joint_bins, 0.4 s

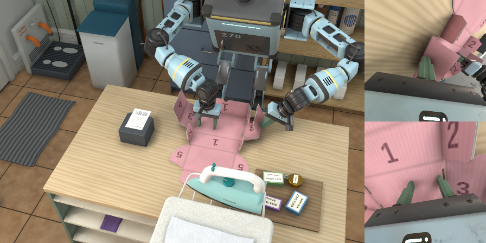R joints 124 17 -107 84 -87 74 -114, 550 -62 15, 1 0 -100, 0 -100 0, 58. L joints 123 51 -103 97 -62 56 -135, 537 178 67, -1 -57 -82, 19 -81 55, 0. Torso joints 333. Base. Camera 1757 226 1363, -65 -22 -73, -28 96 -4

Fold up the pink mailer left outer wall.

128 128 128 128 128 128 128 135 154 86 118 130 94 153 165 1 128 128 128 128
